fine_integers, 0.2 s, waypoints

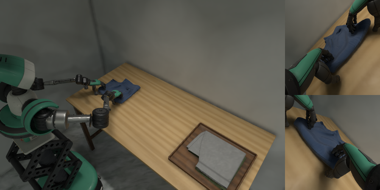R 611 -116 803, 19 8 -98, 91 36 20, 63, tips 15 6 125, 21 85 126, 4 84 126, -13 85 122, -28 82 109. L 605 74 802, 18 -7 -98, -92 35 -19, 61, tips 15 -7 124, 21 -82 125, 4 -84 125, -13 -85 122, -28 -81 109. Base. Camera -117 -1111 1930, 54 51 -67, 65 -75 -5
61107,-11650,80311,16899,24995,2568,6314,1451,631,12463,2109,8531,12553,366,8360,12561,-1263,8461,12179,-2753,8192,10924,60479,7428,80192,-17109,24947,-2428,6121,1453,-678,12383,2098,-8193,12511,438,-8405,12545,-1288,-8455,12175,-2766,-8135,10937,0,0,0

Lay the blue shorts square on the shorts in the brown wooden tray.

61486,-11589,79817,16958,25104,2274,5594,1459,993,12497,2109,8085,12553,366,7864,12560,-1262,7966,12179,-2752,7681,10922,60846,7312,79805,-17182,25044,-2210,5073,1507,-1351,12482,2098,-7698,12611,438,-7910,12545,-1288,-7961,12175,-2765,-7736,10937,6,-3,-1
